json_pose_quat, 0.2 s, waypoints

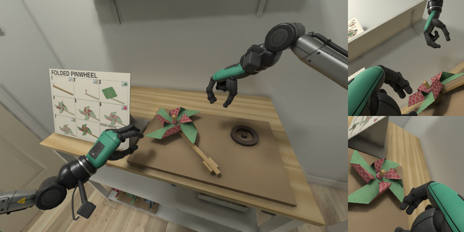R 595 4 179, 0 1 -100, 47 88 1, 30, tips 14 25 124, 23 69 125, 6 69 125, -10 41 66, -21 39 59. L 425 249 104, 74 -30 -61, -56 23 -80, 30, tips 15 -24 124, 24 -69 125, 6 -69 125, -10 -40 66, -21 -39 59. Base. Head 17 26. Camera 198 26 438, 72 26 -64, 28 -96 -7
{"right": {"position": [0.595, 0.004, 0.179], "rotation": [0.000, -0.243, -0.970, -0.007], "gripper": 0.030, "thumb": [0.014, 0.025, 0.124], "index": [0.023, 0.069, 0.125], "middle": [0.006, 0.069, 0.125], "ring": [-0.010, 0.041, 0.066], "little": [-0.021, 0.039, 0.059]}, "left": {"position": [0.425, 0.249, 0.104], "rotation": [0.249, -0.502, 0.743, -0.367], "gripper": 0.030, "thumb": [0.015, -0.024, 0.124], "index": [0.024, -0.069, 0.125], "middle": [0.006, -0.069, 0.125], "ring": [-0.010, -0.040, 0.066], "little": [-0.021, -0.039, 0.059]}, "base": [0.000, 0.000, 0.000], "head": [0.297, 0.454]}

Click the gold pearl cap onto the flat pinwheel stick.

{"right": {"position": [0.596, -0.004, 0.181], "rotation": [0.002, -0.243, -0.970, -0.004], "gripper": 0.029, "thumb": [0.015, 0.025, 0.124]}, "left": {"position": [0.425, 0.249, 0.103], "middle": [0.006, -0.070, 0.125], "ring": [-0.010, -0.041, 0.066]}}
